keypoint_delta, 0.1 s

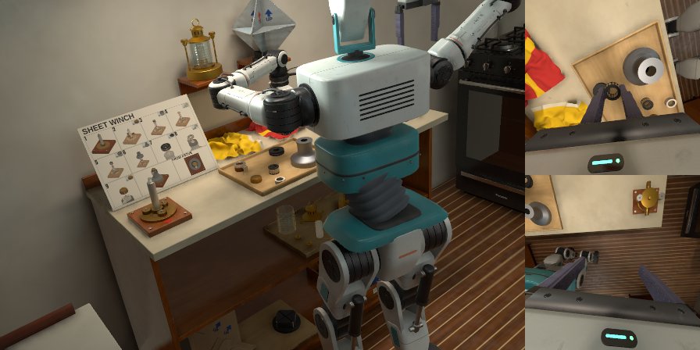R 473 431 1769, 0 100 0, 91 0 41, 128. L -7 684 1776, 0 100 1, 34 1 -94, 36. Base. Camera 1648, -6 44 90, 99 13 0

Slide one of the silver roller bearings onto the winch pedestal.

R500500500500500500500500500 L458488466490500530510501464 B500500500
